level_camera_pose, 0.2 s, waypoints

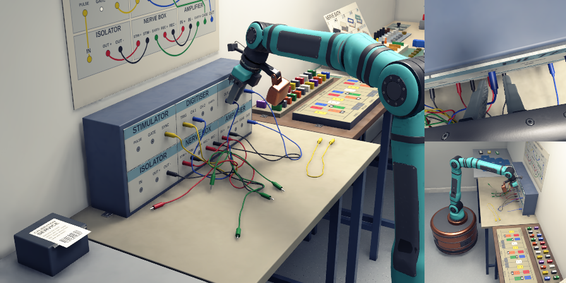R 56 576 1751, -39 89 23, 52 0 85, 25. Camera 760, -1 38 93, 100 2 0
R514644688461589523552500585025

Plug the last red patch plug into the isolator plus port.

R514643687
